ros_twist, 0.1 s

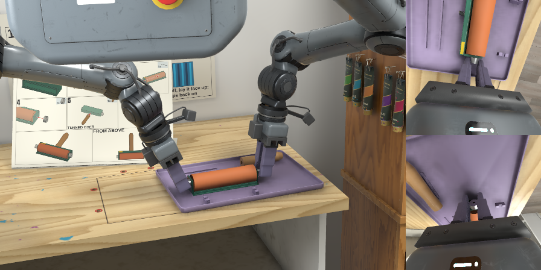R 434 -239 873, -3 17 -98, -96 -28 -2, 21. L 380 -48 871, 10 -36 -93, -96 -27 0, 16. Base. Camera -947 -81 1444, 94 -1 -33, -3 -100 -4

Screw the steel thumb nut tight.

right_twist: {linear: {x: 0.006, y: 0.002, z: -0.001}, angular: {x: -0.16, y: 0.54, z: 0.00}}
right_gripper: {position: 0.015}
left_twist: {linear: {x: 0.000, y: 0.000, z: 0.000}, angular: {x: 0.00, y: 0.00, z: 0.00}}
left_gripper: {position: 0.000}
cmd_vel: {linear: {x: 0.000, y: 0.000}, angular: {z: 0.00}}
